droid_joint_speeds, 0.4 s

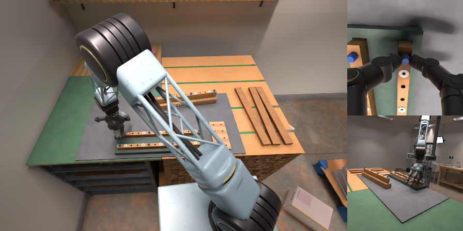R joints -45 48 -5 101 7 31 39, 566 444 87, 0 0 -100, 100 -7 0, 10, tips 0 -18 174, 30 96 175, 0 16 178, -30 97 175. Torso joints 727. Camera 14 196 938, 60 -7 -80, -11 -99 0

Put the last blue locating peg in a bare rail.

[0.00, -0.04, -0.01, 0.00, -0.01, 0.04, 0.00, 0.90, 0.000, -0.008, 0.000, 0.000, 0.000, 0.000, 0.000, 0.006, 0.000, 0.000, 0.000, 0.000, 0.001]
